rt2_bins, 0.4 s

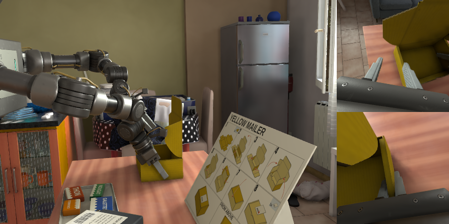R 670 -121 22, 51 4 -86, 9 -100 0, 9. L 638 152 142, 61 -22 -76, -35 -94 0, 50. Base. Camera 600 -1280 420, 8 99 -15, 100 -9 -4

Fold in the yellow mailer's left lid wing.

0 128 128 128 128 128 128 255 181 130 133 123 117 92 139 128 128 128
